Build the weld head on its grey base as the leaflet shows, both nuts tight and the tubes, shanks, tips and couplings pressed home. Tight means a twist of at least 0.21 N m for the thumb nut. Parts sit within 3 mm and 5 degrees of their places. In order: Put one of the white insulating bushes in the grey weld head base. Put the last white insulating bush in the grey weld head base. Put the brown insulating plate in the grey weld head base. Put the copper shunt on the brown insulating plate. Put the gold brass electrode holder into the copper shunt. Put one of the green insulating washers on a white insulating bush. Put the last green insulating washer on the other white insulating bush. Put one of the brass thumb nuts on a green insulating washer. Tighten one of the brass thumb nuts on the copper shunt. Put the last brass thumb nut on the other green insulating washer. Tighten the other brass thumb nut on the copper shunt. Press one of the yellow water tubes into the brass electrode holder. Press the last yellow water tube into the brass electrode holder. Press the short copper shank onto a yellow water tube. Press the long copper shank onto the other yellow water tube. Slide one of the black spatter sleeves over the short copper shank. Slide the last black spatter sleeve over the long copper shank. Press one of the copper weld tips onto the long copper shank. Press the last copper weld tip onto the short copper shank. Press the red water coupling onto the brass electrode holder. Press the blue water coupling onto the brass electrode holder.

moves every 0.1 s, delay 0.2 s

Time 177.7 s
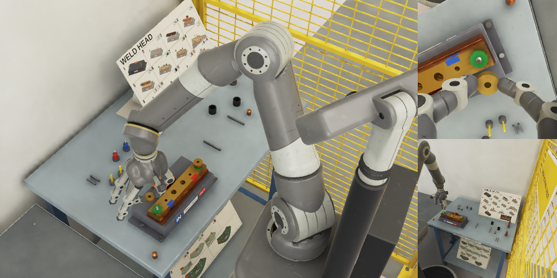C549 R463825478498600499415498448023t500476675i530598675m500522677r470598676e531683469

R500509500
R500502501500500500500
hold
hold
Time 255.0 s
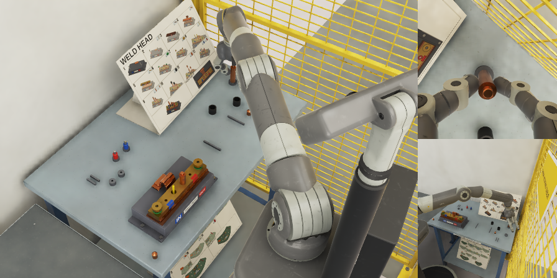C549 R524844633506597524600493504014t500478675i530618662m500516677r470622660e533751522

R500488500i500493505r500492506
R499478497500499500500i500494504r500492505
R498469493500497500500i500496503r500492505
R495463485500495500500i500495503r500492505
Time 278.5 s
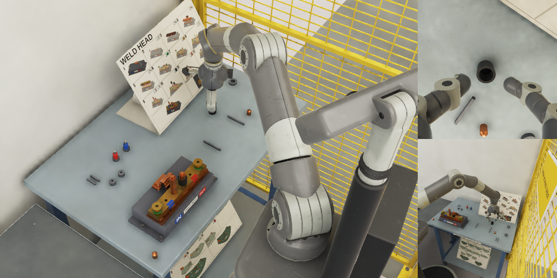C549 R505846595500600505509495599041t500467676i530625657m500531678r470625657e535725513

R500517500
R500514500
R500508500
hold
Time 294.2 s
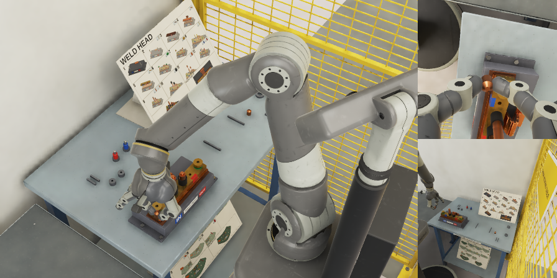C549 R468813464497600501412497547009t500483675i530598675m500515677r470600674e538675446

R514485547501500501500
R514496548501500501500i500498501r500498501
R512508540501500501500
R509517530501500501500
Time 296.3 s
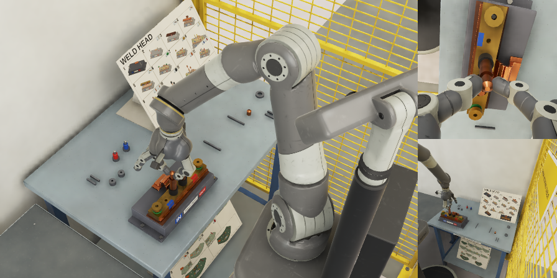C549 R476816493497600503412496546009t500483675i530596676m500515677r470596676e540677457

R500507500
R500508500
R500509500
R500508500499500500500
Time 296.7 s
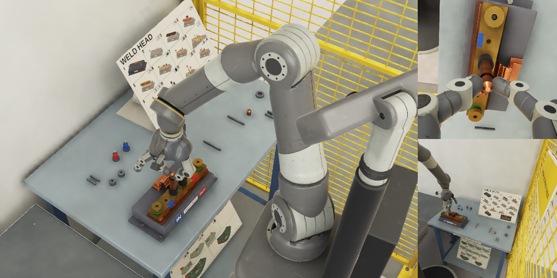C549 R476817493496600503412496546009t500483675i530596676m500515677r470596676e539678458

hold
hold
R500504500
R500502500
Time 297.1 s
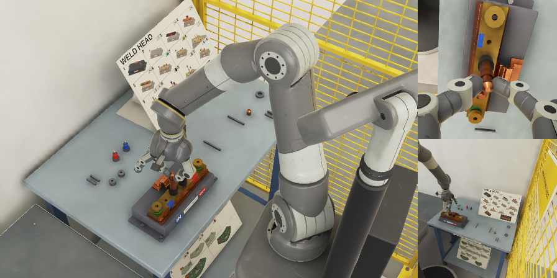C549 R476818493496600502412496546009t500483674i530596676m500515677r470596676e539678458

R500500500
R500499500
R500498500
hold
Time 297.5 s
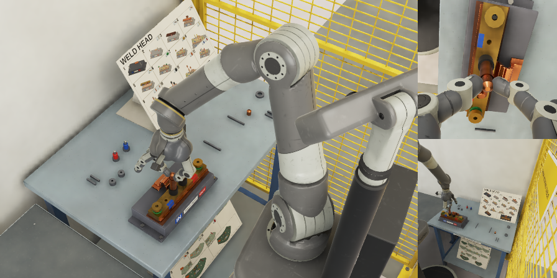C549 R476817493496600502412496546010t500482675i530596676m500515678r470596676e539678458

hold
R500499500t500512495m500480491
R500500500t500501500m500498500
Rt500499500m500501500
R500499500t500498500m500502500
R500499500t500497499m500503499
R500497500t500493500i500507497m500508500r500507497
R500492500t500491500i500516491m500508500r500517490
R501486501t500494501i500517490r500521487
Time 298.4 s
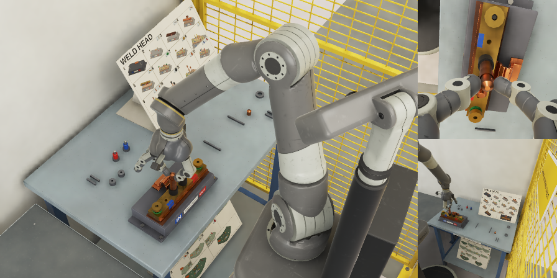C549 R476817493496600502412496546016t500479675i530596676m500518678r470596676e540677457

R504479506i500514491r500518487
R509476514i500512491r500514490
R517481528i500510492r500509493
R524488541i500506495
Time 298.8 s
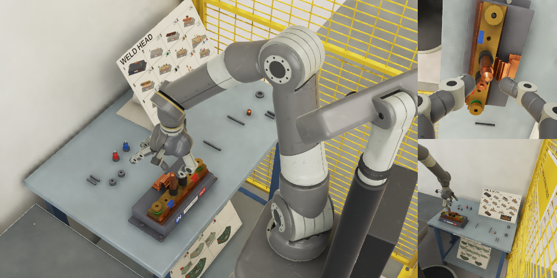C549 R477809495496600502411496546030t500473676i530614666m500525678r470617663e543675451

R527493546r500502498
R528496546i500505496r500501499
R528498545500500499500i500504496
R527500546500500498500i500503497e507507525
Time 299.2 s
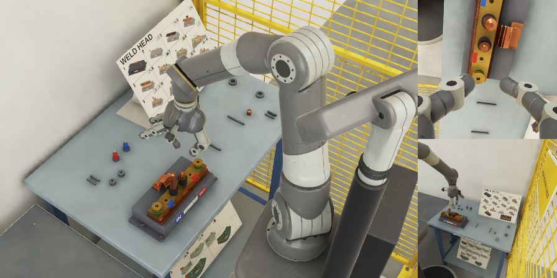C549 R488804512496600502411496546030t500472676i530621660m500526678r470624658e546676456

R527502546i500503497
R528504546i500504496
R528506545
R527508544
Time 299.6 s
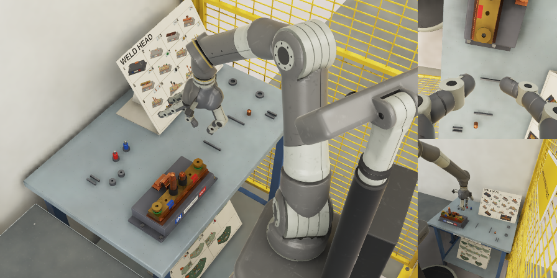C549 R501804533498600501411497546030t500472676i530622660m500526678r470625657e549680467

R526510544500501499500i500505496
R527512545
R527514544i500503497
R526516543e510521531
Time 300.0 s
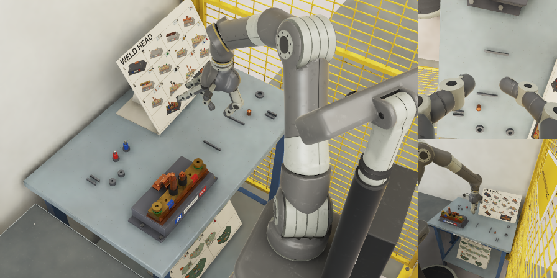C549 R513808553498600500412499547030t500472676i530623658m500526678r470625657e552687481

R526520542501500499500e511524532
R525523541
R523527539
R521530536
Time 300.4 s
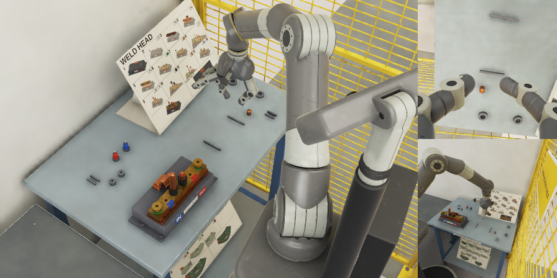C549 R525816572499600500412499547030t500472676i530625656m500526678r470625657e557698495

R519535533501500500500
R517539529
R512539520
R507535511501500500500
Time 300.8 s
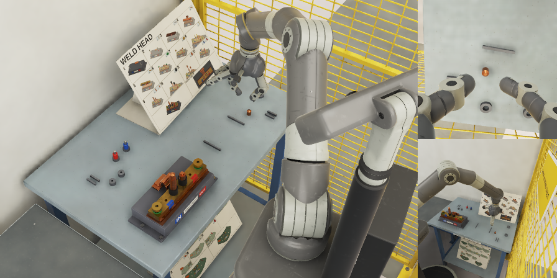C549 R535831588499600499412500547030t500472676i530625656m500526678r470625657e559713509

R502526505
R500518502
R499509500
hold
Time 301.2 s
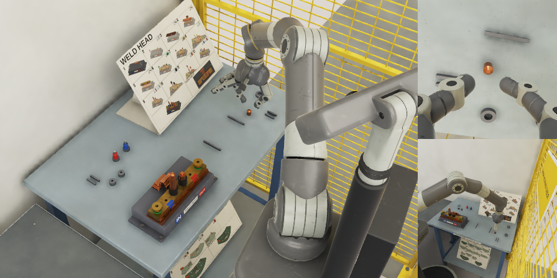C549 R538845593499600499412500547030t500472676i530625656m500526678r470625657e559721514

hold
hold
R500504500
R500509499
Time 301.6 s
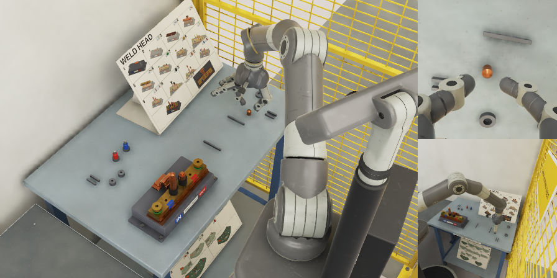C549 R537846593499600500412499547030t500472676i530625656m500526678r470625657e559721514

R500516499500500499500
R500520500
R500515500
R500508500
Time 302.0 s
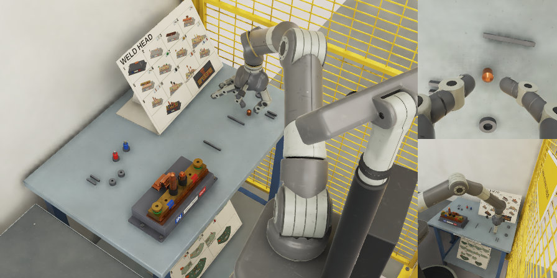C549 R537852593500600500412500547030t500472676i530625656m500526678r470625657e558725516

hold
hold
Rt500504500m500496500
Rt500505500m500495500
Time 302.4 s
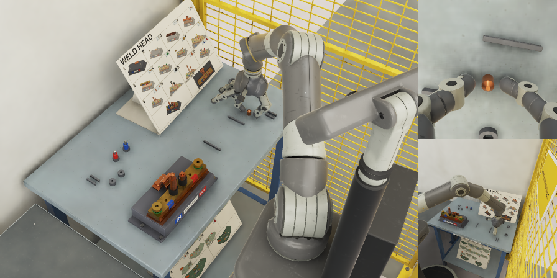C549 R537855593500600500412500547030t500472676i530625656m500526678r470625657e558726517

hold
Rt500505500m500495500
Rt500505500m500495500
Rt500505500m500495500
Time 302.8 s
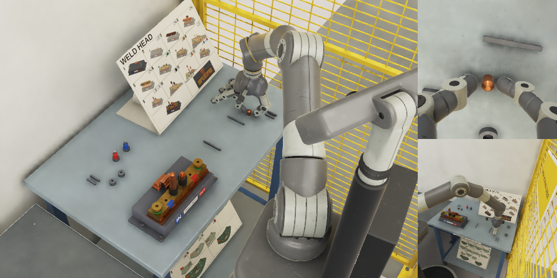C549 R537855593500600500412500547021t500477676i530625656m500521678r470625657e558726517

Rt500505500m500495500
Rt500505500m500495500
Rt500501500m500499500
Rt500509496i500497503m500487494r500497502
R500501500t500517492i500493506m500474487r500494505
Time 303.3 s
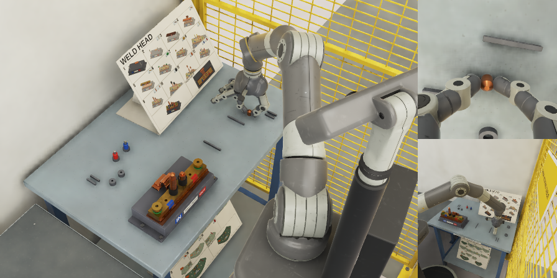C549 R538855593500600500412500547013t500480677i530625656m500516679r470625657e558726517

Rt500524488m500465480r500493506
R500499500i500492506m500466482r500492506
R500492500t500522490i500492506r500492506
R500484499i500492506m500466482r500492506
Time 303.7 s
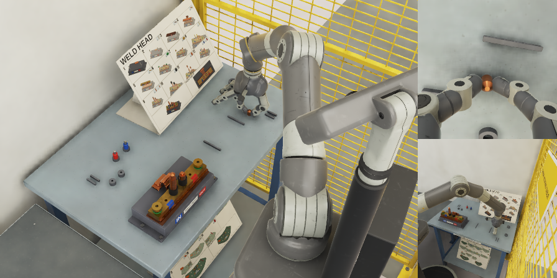C549 R537855593500600500412500547009t500483675i530619662m500515677r470619662e558726517

R498474497i500492505r500492505
R496467493i500492505r500492505
R491461484500500501500i500492505r500492505
R486459476i500492505r500492505e502466477
